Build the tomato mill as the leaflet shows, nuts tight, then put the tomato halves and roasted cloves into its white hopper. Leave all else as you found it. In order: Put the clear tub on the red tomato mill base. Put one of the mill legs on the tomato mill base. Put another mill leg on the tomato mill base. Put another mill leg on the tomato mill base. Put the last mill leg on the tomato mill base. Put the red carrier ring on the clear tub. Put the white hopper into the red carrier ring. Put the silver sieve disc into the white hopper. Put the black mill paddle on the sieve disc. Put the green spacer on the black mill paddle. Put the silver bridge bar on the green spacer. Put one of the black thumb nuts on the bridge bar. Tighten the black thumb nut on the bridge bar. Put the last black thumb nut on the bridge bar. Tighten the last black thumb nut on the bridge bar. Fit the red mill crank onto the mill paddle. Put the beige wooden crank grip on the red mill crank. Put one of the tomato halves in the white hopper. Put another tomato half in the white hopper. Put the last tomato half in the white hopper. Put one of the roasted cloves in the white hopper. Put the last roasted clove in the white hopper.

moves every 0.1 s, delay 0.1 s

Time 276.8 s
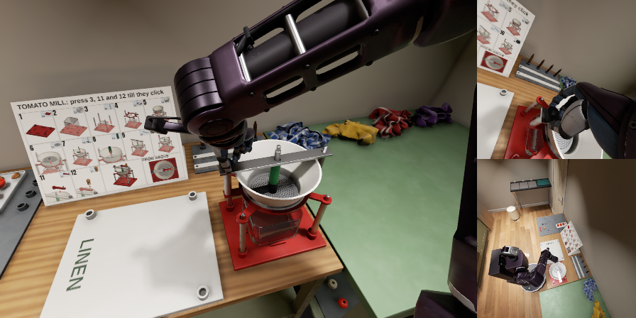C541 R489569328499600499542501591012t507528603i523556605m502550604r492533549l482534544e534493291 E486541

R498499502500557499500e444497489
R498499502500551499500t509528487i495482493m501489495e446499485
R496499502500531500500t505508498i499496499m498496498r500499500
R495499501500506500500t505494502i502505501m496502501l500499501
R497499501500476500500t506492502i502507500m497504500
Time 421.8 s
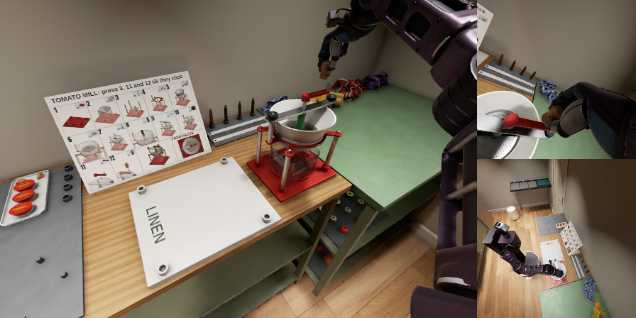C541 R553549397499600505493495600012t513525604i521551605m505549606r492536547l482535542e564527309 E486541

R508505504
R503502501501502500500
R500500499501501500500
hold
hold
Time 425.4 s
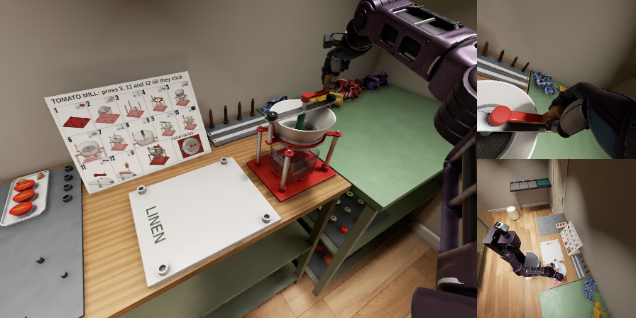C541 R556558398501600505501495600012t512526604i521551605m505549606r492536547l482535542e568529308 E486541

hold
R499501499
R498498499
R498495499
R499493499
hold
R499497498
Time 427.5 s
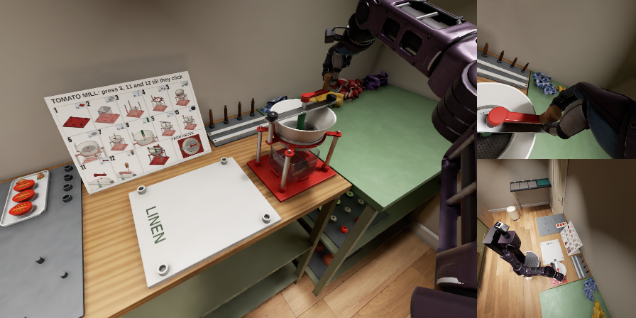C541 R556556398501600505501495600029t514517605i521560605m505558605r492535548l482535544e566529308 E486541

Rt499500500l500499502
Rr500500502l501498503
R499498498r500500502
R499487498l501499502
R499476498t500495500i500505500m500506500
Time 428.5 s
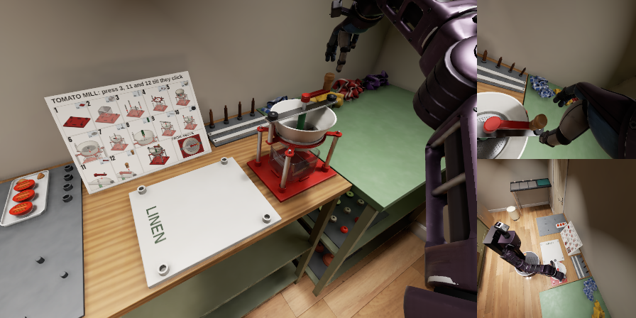C541 R556544398501600505501495600058t513504605i520575605m505575606r492534556l482533550e559524310 E486541

hold
R499499498
hold
B501501502
B502503508
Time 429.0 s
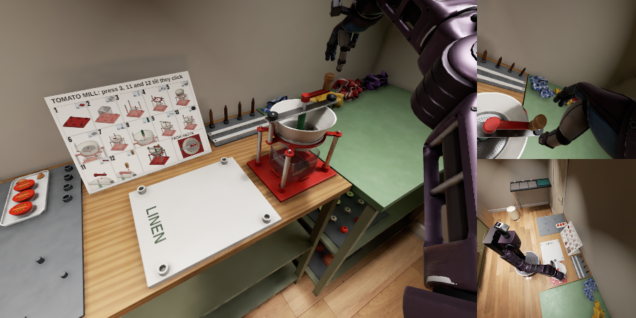C541 R556544398501600505501495600059t513504604i520575605m505575605r492534556l482533550e558524310 E486541

B504507518
B506511528
B509515537
B511518545
B513521553
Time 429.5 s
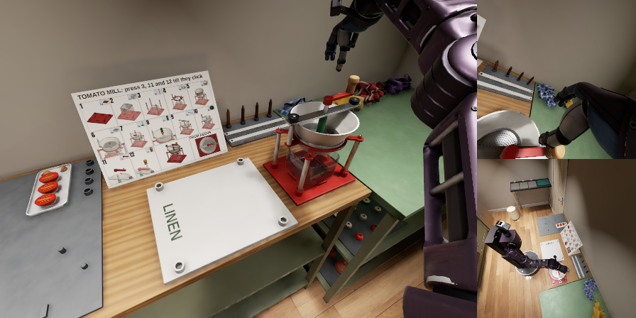C541 R556544398501600505501495600059t513504604i520575605m505575605r492534556l482533550e555524312 E486541

B514524560
B515527566
B516529572
B517531576
B517533580
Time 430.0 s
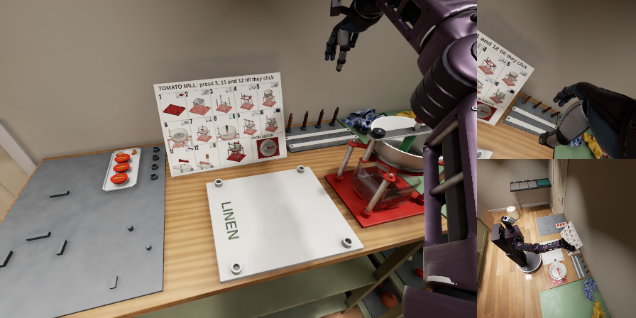C541 R556544398501600505501495600059t513504604i520575605m505575605r492534556l482533550e554524312 E486541

B518533581
B518533583
B518533582
B518533581
B518532579
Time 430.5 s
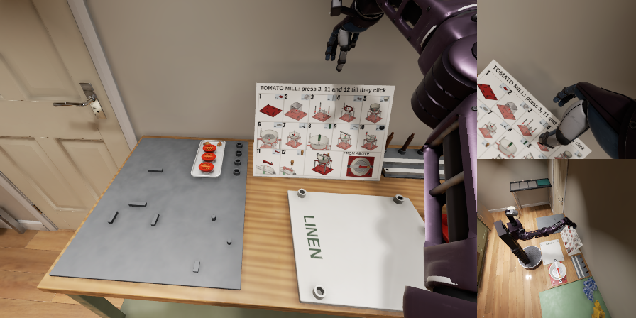C541 R556544398501600505501495600059t513504604i520575605m505575605r492534556l482533550e554524312 E486541

B517531576
B515528570
B514526565
B513524559
B512521552
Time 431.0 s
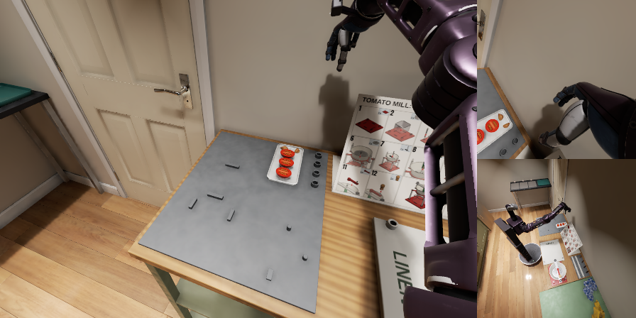C541 R556544398501600505501495600059t513504604i520575605m505575605r492534556l482533550e556524311 E486541

B510517543
B509513534
B506510525
B504506516
hold
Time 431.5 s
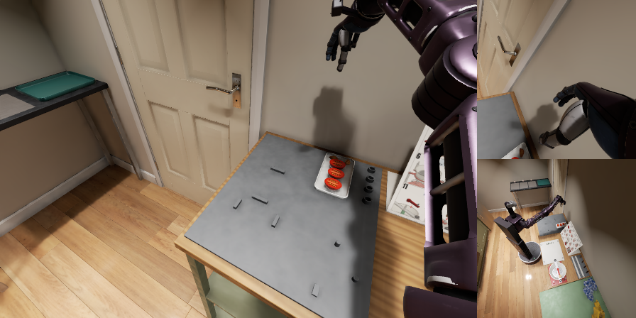C541 R557544398501600505501495600059t513504604i520575605m505575605r492534556l482533550e559524310 E486541

hold
hold
R502509497500505500500 B500500500
R505520496500511500500
R510528494500515500500
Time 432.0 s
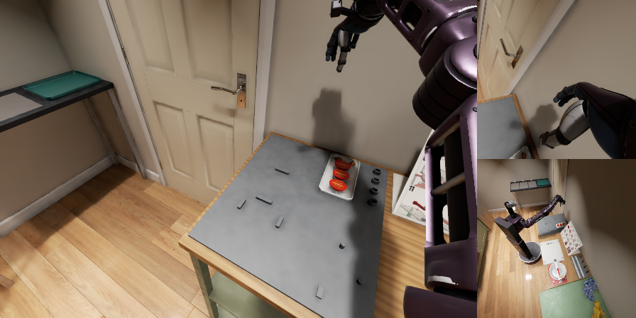C541 R557547398502600505506495600059t513504604i520575605m505575605r492534556l482533550e563526309 E486541

R512532493500517501500
R513535492499519501500
R513536493499519501500
R513535493500519501500e510509498
R513535493500519501500e506507500
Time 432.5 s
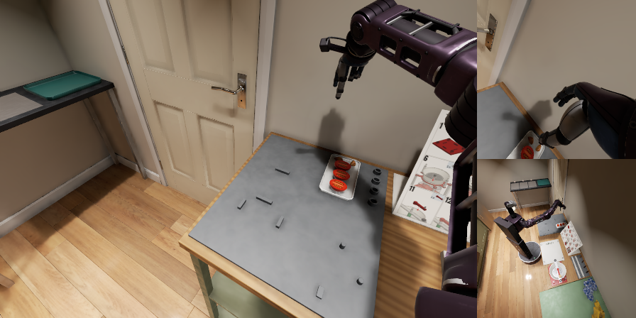C541 R564565395502600503538496593059t513504604i520575605m505575605r492534556l482533550e572531306 E486541

R513534493499519501500
R513535493499519500500
R513536493500519500500
R513536493500519501500
R513535493499519501500
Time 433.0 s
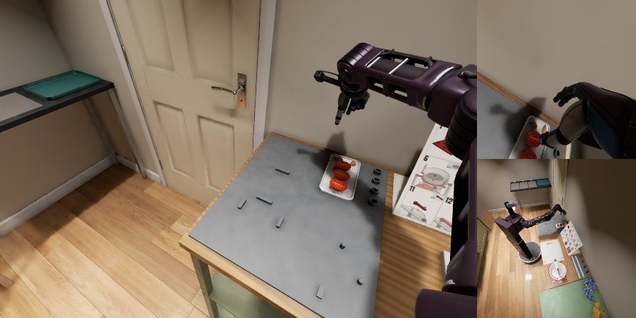C541 R572584392501600502567498574059t513504604i520575605m505575605r492534556l482533550e573537307 E486541

R513535493499519500500
R513535493500519500500
R513535493500519500500e491517509
R513534493500519501500e489518510
R512532494500518501500e487519510
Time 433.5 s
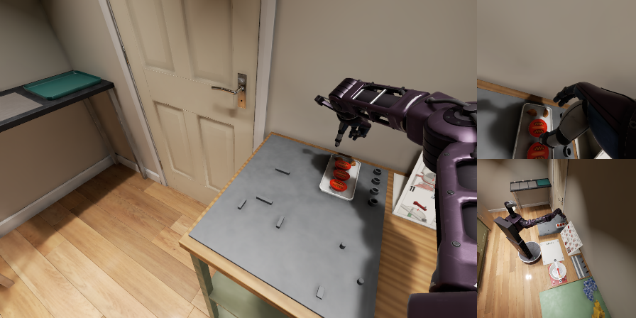C541 R579604389501600501589499546059t513504604i520575605m505575605r492534556l482533550e569546312 E486541

R509528495500513500500
R505522496500507500500
R502512497500503500500
R500504498
hold
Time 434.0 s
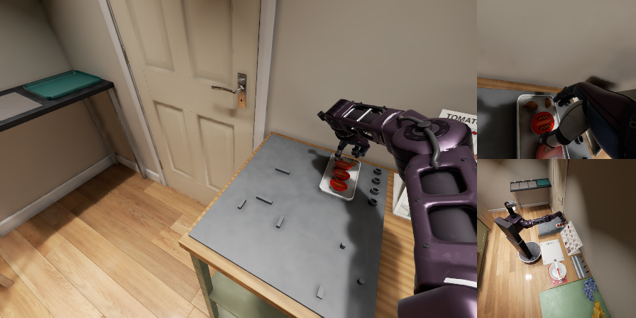C541 R583615387500600500595500530059t513504604i520575605m505575605r492534556l482533550e565552314 E486541

R499499499
hold
hold
R499499499500501500500
hold
R499503498
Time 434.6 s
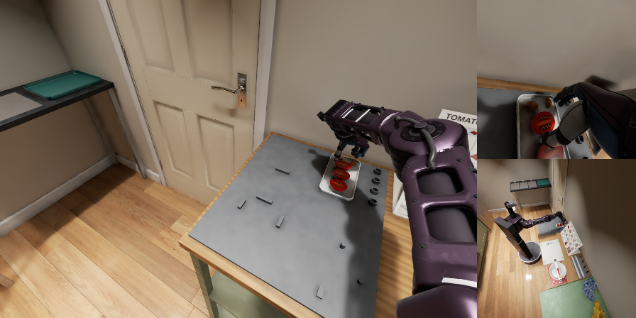C541 R583616387500600500596500529059t513504604i520575605m505575605r492534556l482533550e565552314 E486541

R499512497500499500500
R500517496
R500517497
R499512499
R499506499
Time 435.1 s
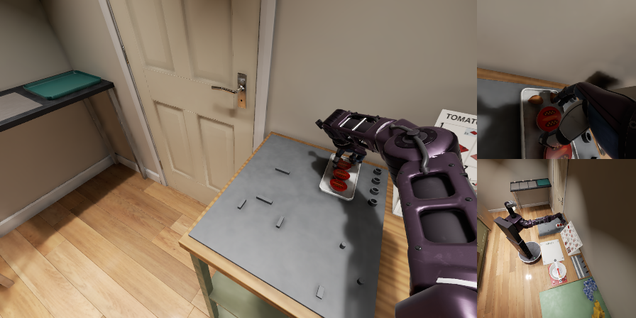C541 R583623387500600500595500530059t513504604i520575605m505575605r492534556l482533550e565556314 E486541

hold
R499500498
Rt500505500i500495500m500495500
R499499499
Rt500505500i500495500m500495500
Rt500505500i500495500m500495500
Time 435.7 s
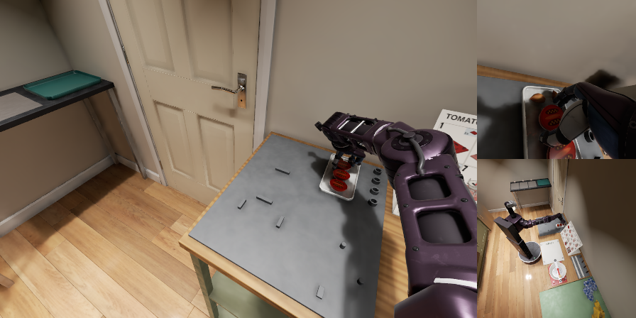C541 R583624387500600500595500530052t513507604i520571605m505572606r492534556l482533550e564557314 E486541

Rt500504500i500495500m500495500
Rt500504500i500495500m500495500
Rt500504500i500495500m500494500
Rt500499500i500495500m500499500
Ri500495500
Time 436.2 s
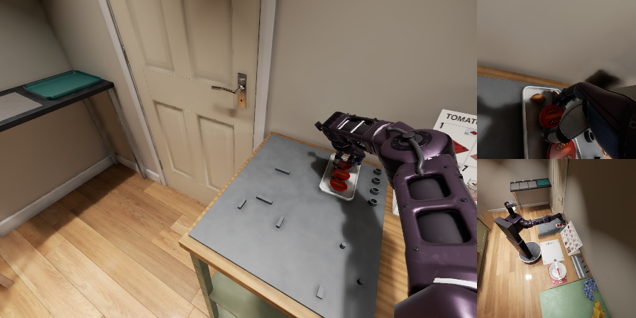C541 R583624387500600500595500530041t513511605i520564605m505566606r492534556l482533550e564557314 E486541

Rt500501500i500499500m500498499
R499498498t500508500i499499500m500496499r500500499
R499492498t501513499i499497500m500494499r500500497l500500498
R500484499t501515498i499495499m500494499
R501475499t500512498m500493498
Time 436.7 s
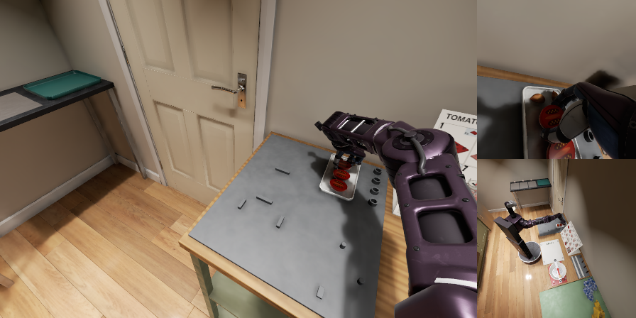C541 R583622387500600500595500530039t513512605i520563606m505565605r492534554l482533549e565555314 E486541

R502467498500498500500t500513498i500492498m500491498r500500498l501500498
R506457498500495499500r500500498e512475493
R510450498501492499500i499493499r500500498l501500498e516472489
R512448498501491500500i499494499r500500498l500500498e516474487
R513448498501491500500
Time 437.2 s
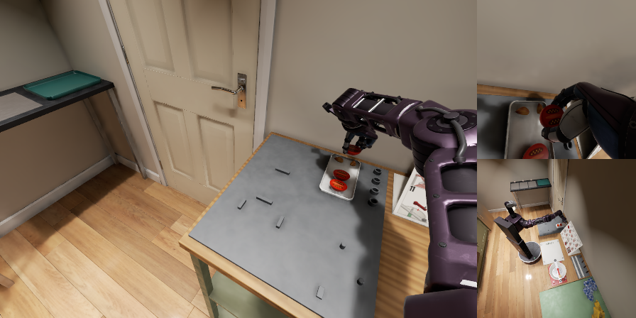C541 R586601387500600501593499538037t513513604i520561605m505564605r492534551l483533546e572543309 E486541

R512447499500491500500r499500498l500500498
R512446499500490499500
R512447498501490499500r500501498
R512447498501491500500
R512448499501491500500
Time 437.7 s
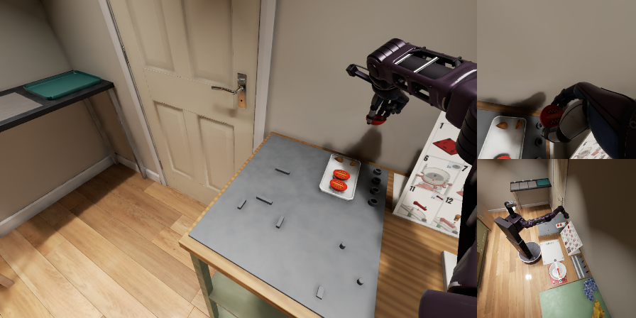C541 R593574386500600502584499554037t513513604i520561605m505564605r492534549l482533544e576533304 E486541

R511450499501491499500
R508460498501493499500r499501499l500501499
R506471498500495499500
R503484499
R500494499500499500500
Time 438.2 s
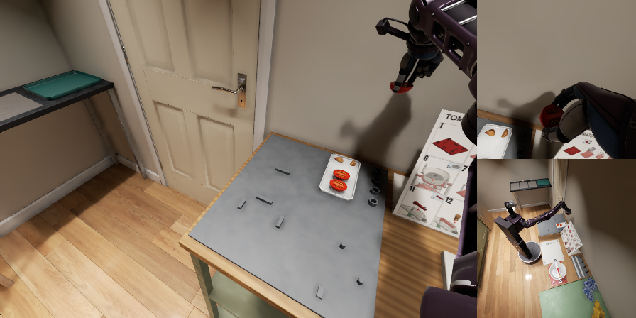C541 R598553386500600503577498564037t513513604i520561605m505564605r491536548l482534543e571528305 E486541

R499499499
hold
hold
B500500496
B500499487
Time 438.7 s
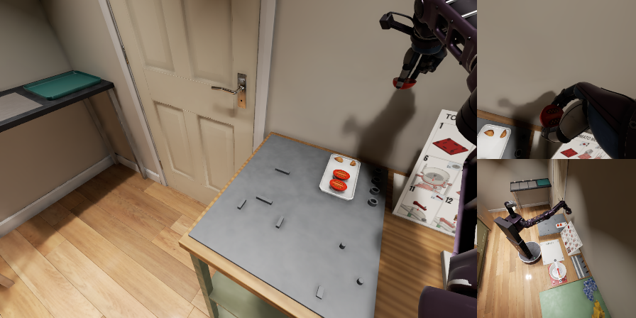C541 R598552387500600503576498564037t513513604i520561605m505564605r491536547l482534543e571528305 E486541

B499498477
B499497468
B499496459
B499496451
B498495443
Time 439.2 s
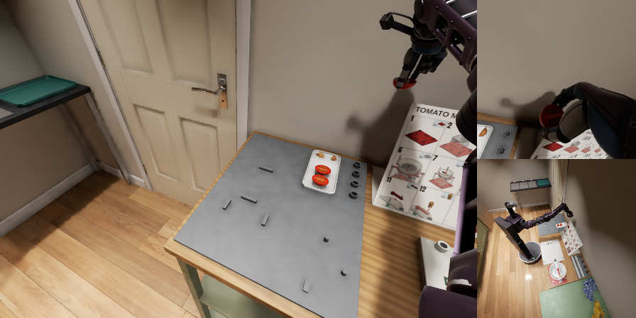C541 R599552386500600503576498564037t513513604i520561605m505564605r491536547l482534543e573528303 E486541

B498495437
B497494430
B497494426
B497493423
B497493420
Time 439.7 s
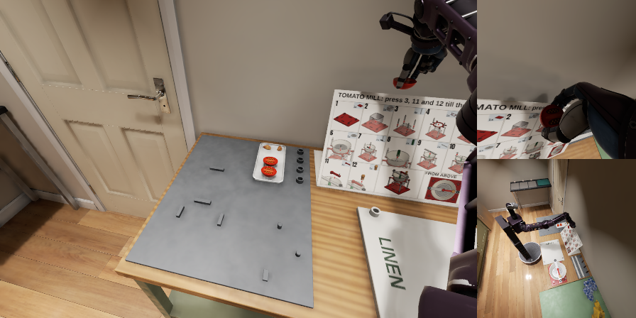C541 R599552386500600503576498564037t513513604i520561605m505564605r491536547l482534543e574528302 E486541

B497493417
B497493417
B497493417
B497494421
B498494424
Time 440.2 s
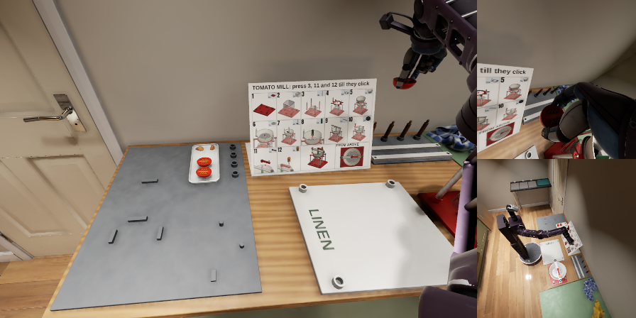C541 R598552386500600503576498564037t513513604i520561605m505564605r491536547l482534543e574528303 E486541

B498494427
B498494433
B498495439
B498495446
B498496453
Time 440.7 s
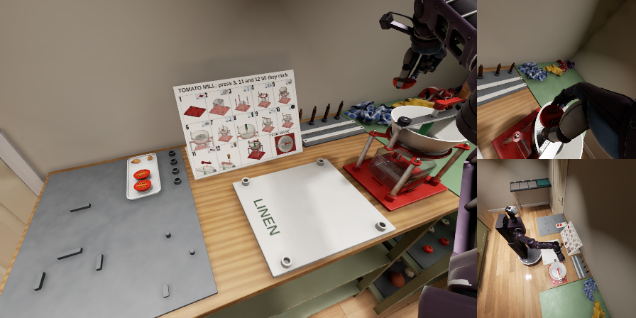C541 R598552387500600503576498564037t513513604i520561605m505564605r491536547l482534543e573528303 E486541

B499497462
B499498471
B499498481
B500499490
hold
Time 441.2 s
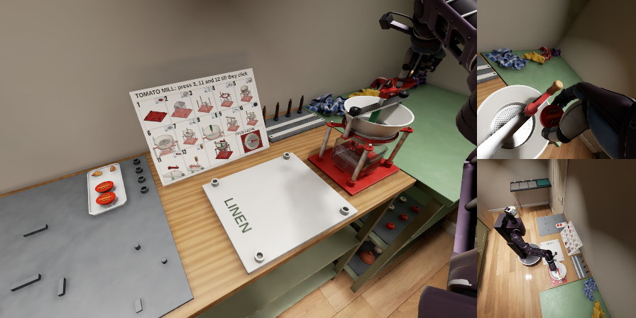C541 R598552387500600503576498564037t513513604i520561605m505564605r491536547l482534543e571528305 E486541

hold
hold
hold
R499501498
R499509498
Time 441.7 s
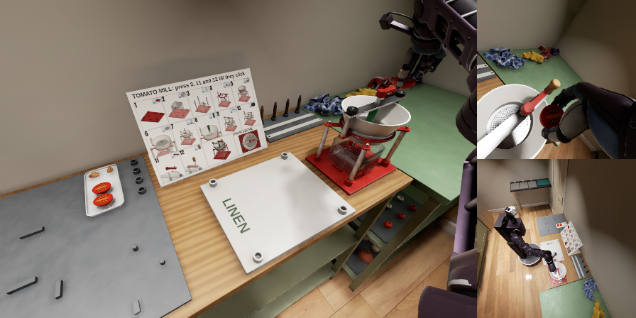C541 R598552387500600503576498564037t513513604i520561605m505564605r491536547l482534543e571528305 E486541

R499518498
R499524498
R499525498
R499522498
R499517498
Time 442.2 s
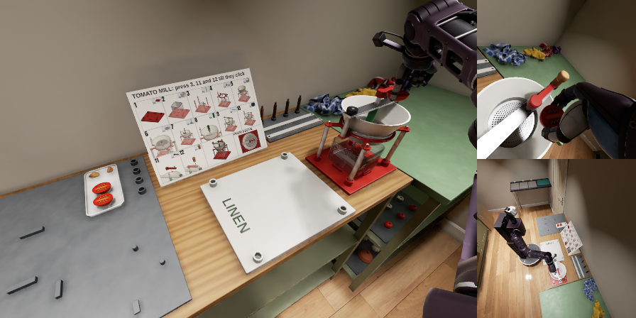C541 R598563386500600503577498564037t513513604i520561605m505564605r491536547l482534543e578533302 E486541

R499509498
R499503498
hold
hold
hold
hold
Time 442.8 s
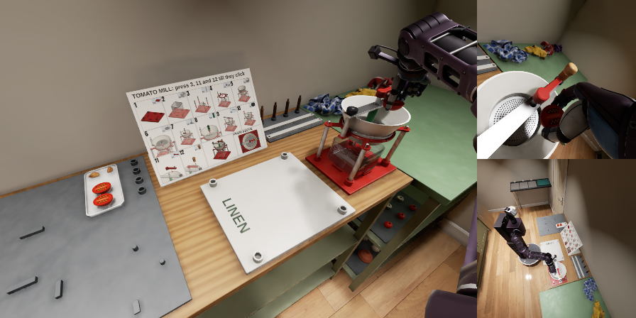C541 R598567386500600503576498564037t513513604i520561605m505564605r491536547l482534543e579534302 E486541

hold
R498498498
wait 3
R499512499
R499525499
R500532499
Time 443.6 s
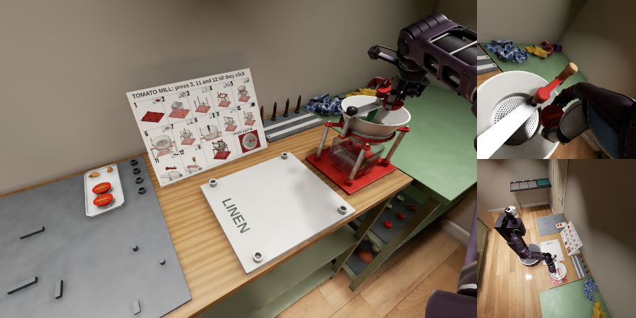C541 R598570386500600503577498564037t513513604i520561605m505564605r491536547l482534543e580536302 E486541

R500531499e505509498
R499526499501500500500
R499518499t500510499i500496499m500495499l500501500
R499510498t500503500i500499500m500498500
Rt500499500i500501500m500501500l500499500
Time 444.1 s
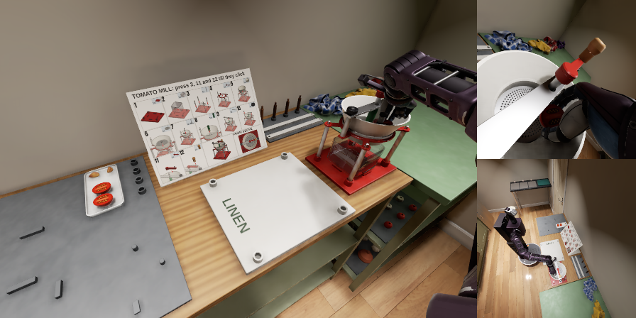C541 R598584386500600503577498564037t513512605i520561605m505564605r491536547l482535543e582540301 E486541

Rt500497500i500503500m500503500l500499500
Rt500495500i500505500m500505500
Ri500508500m500506500r500500501l500500502
Rm500504500r500498505
Rt500501500r500499504l501499505
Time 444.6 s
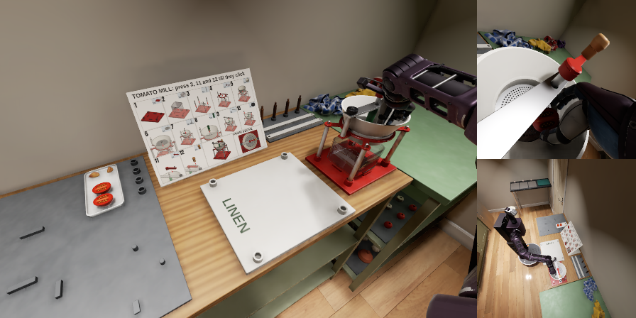C541 R598585386500600503577498564049t513507605i520568605m505570606r491536548l481534544e582540301 E486541

hold
R499499499r500500502l500500502
Rl500500501
Rr500500502l500500501
Rl501499502
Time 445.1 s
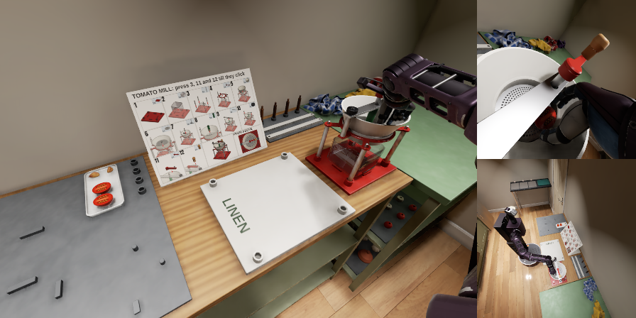C541 R598585386500600503577498564049t513509605i520570605m505571605r491534553l482533548e582540301 E486541

R499497499r500500502l501500501
R499485499l500500501
R499471499
R499462498r500500501l500500501
R499458498t500495500i499505500m500505500
R499455498
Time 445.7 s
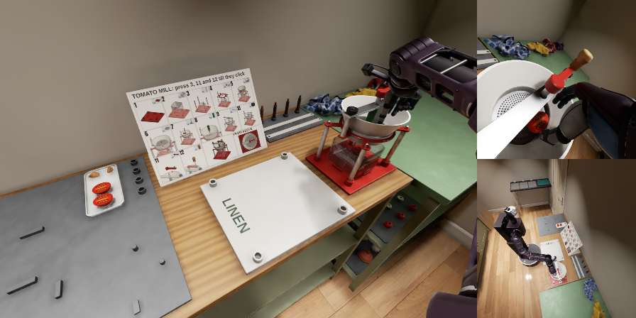C541 R598572386500600503577498564049t513508605i520571605m505571605r491534555l482533550e580535301 E486541

R499456499m500504500
R499462499i500501500
R498472498
R499484499
hold
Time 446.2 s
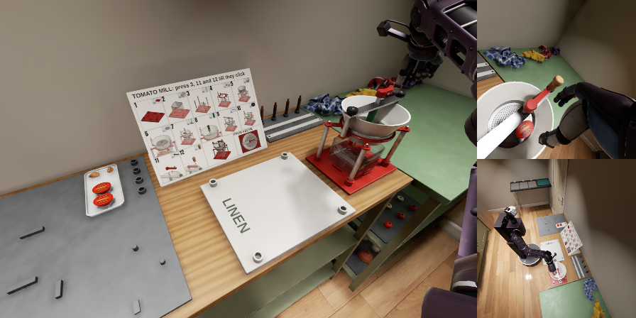C541 R598554386500600503576498564059t513504605i520575605m505575605r491534555l482533550e574529304 E486541

hold
hold
R499499498
B500500506
B500500516
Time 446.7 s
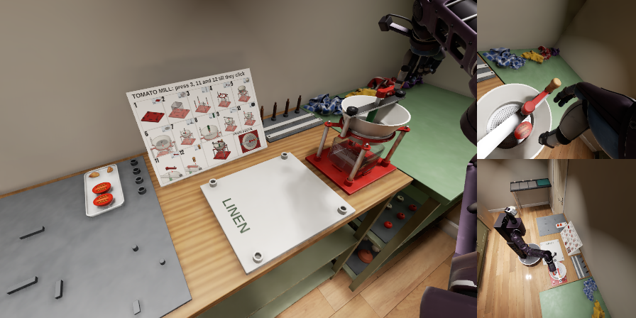C541 R598553386500600503577498564059t513504605i520575605m505575605r491534555l482533550e573529304 E486541

B500500528
B500500539
B500500550
B500500558
B501501566
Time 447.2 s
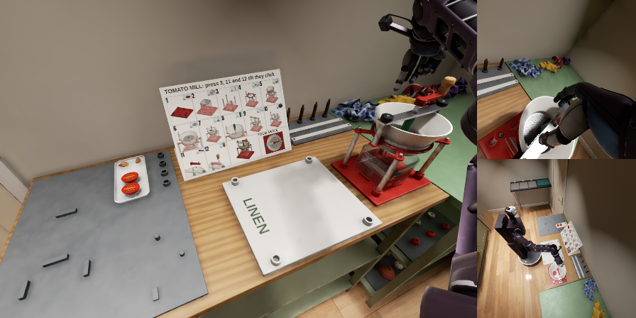C541 R598553386500600503577498564059t513504605i520575605m505575605r491534555l482533550e573529304 E486541

B501501572
B500500576
B500500580
B500500580
B501500578
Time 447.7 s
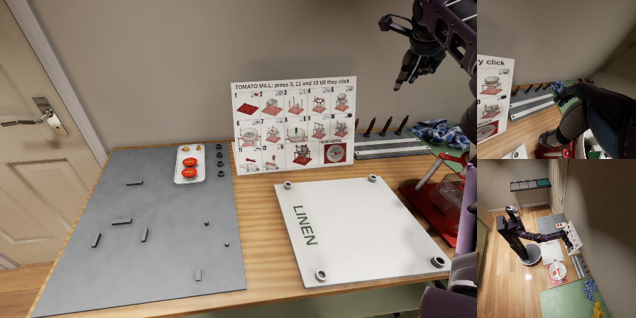C541 R598553386500600503577498564059t513504605i520575605m505575605r491534555l482533550e575529302 E486541

B501500575
B500501570
B500501564
B500500557
B500500548
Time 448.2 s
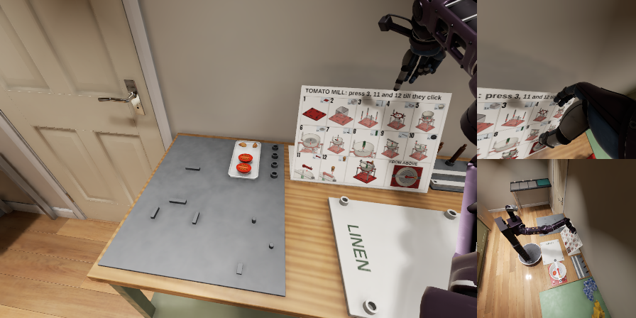C541 R598553386501600503577498564059t513504605i520575605m505575605r491534555l482533550e573528304 E486541

B500500538
B500500526
B500500513
hold
hold
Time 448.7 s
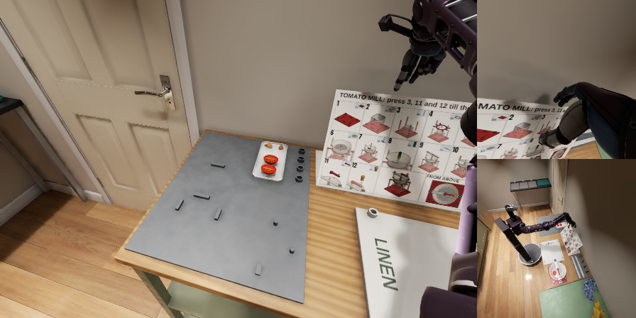C541 R598553386500600503577498564059t513504605i520575605m505575605r491534555l482533550e573529304 E486541

hold
hold
hold
R489500499500495500500
R479502501500490500500
R471503502500485500500
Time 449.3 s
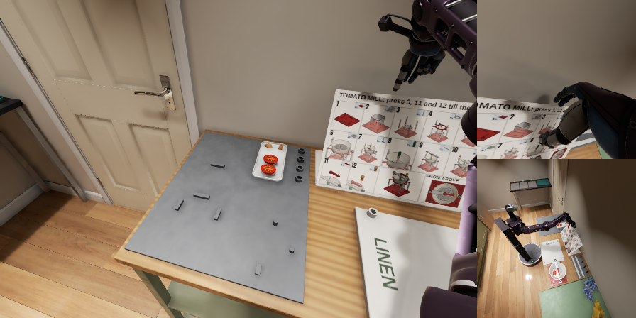C541 R597553386500600503575498566059t513504605i520575605m505575605r491534555l482533550e574529303 E486541

R466504502500483500500
R463504503500482500500
R463505503499482500500
R463505503499481500500
R463505503500481500500
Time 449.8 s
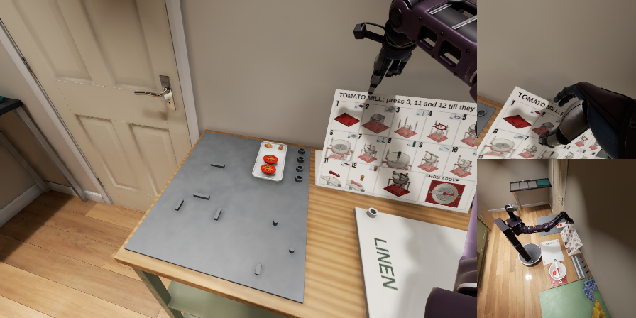C541 R577556389500600502548498587059t513504605i520575605m505575605r491534555l482533550e577530302 E486541

R463505503500481500500e498500501
R463506502499482500500
R463512502499482500500
R464521503500482501500
R467532504500483501500
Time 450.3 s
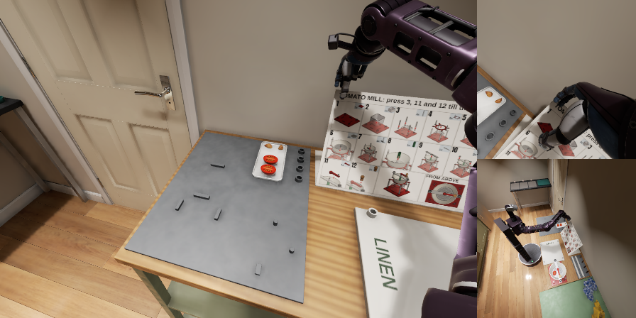C541 R558561391500600501516499599059t513504605i520575605m505575605r491534555l482533550e575533304 E486541

R469540503500484500500
R470543502500485500500
R469543502500485500500e495516507
R469543502500485500500e492516509
R469543502500485500500e490518510
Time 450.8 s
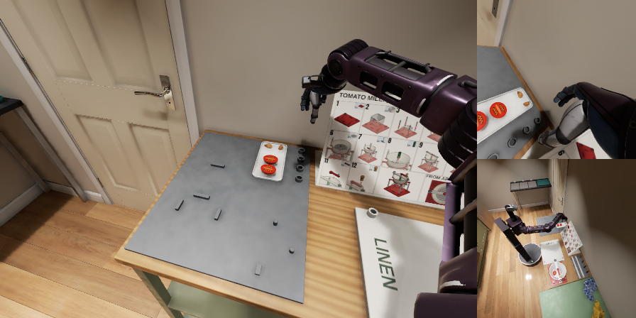C541 R542583393500600501487499599059t513504605i520575605m505575605r491534555l482533550e572541309 E486541

R470544502500485501500
R470544502500485500500
R471543502500485500500
R472540502500486500500
R480532501500490500500
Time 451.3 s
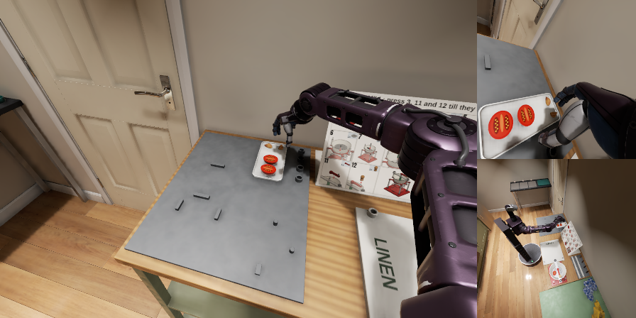C541 R526607394500600500460500592059t513504605i520575605m505575605r491534555l482533550e564554315 E486541

R488523500500494500500
R495513499
R498505499
hold
hold
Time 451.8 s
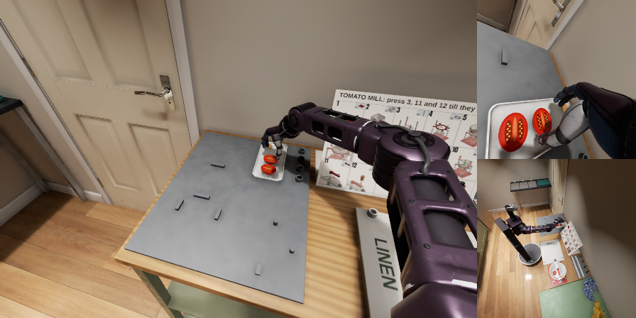C541 R522616395500600500453500588059t513504605i520575605m505575605r491534555l482533550e561558316 E486541

hold
R500506498500497500500
R500514497500494500500
R500519498
R499519499501498500500
